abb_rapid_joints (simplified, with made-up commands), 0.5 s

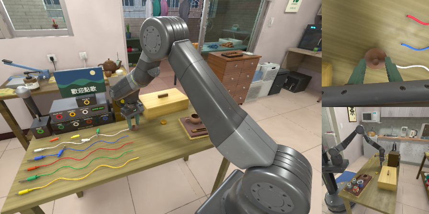R joints -9 60 66 0 54 3, 673 31 33, 0 0 -100, -10 100 0, 39. Torso joints 449. Base. Camera 71 342 574, 65 -54 -54, -63 -77 1
MoveAbsJ [-9.0,59.8,66.0,0.2,54.1,3.2], v10, fine, tool0;
g_MoveTo 38.7;
Set_torso [449.4];
Set_base [0.0,0.0,0.0];

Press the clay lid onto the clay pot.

MoveAbsJ [-8.9,60.4,66.1,0.2,53.4,3.1], v20, fine, tool0;
g_MoveTo 8.7;
Set_base [0.1,0.0,0.0];
